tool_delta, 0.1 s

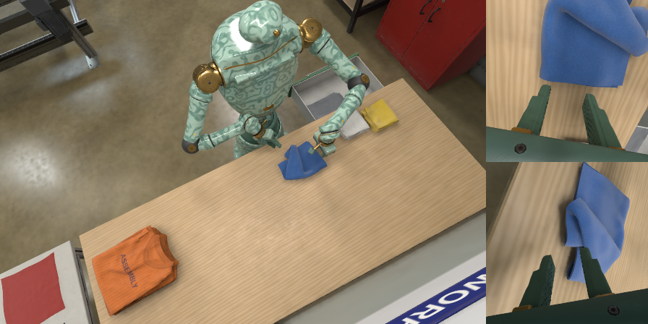R 51 1310 587, 62 75 -24, 69 -66 -28, 32. L 260 1247 521, 1 100 0, -44 0 90, 40. Base. Camera 2189, -9 93 36, 100 9 0

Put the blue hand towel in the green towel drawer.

R515499508493506492500 L500500500 B500500500
